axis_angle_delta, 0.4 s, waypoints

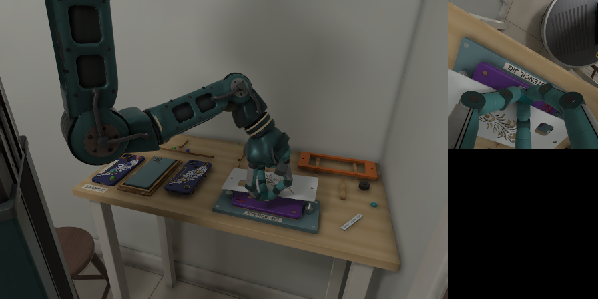R 371 -22 78, 6 1 -100, -69 72 -3, 10, tips 0 -13 151, 12 7 152, -11 6 152. Base. Camera 28 -495 483, 40 80 -46, 89 -45 0

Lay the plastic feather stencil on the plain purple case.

position: -1.1 -1.1 -1.2; rotation: -0.08 0.97 0.23 3.4; gripper: 0.0; thumb: 0.0 1.1 -0.6; index: -1.8 -1.0 -1.1; middle: 1.7 -0.9 -1.1
base: 0.0 0.0 0.0
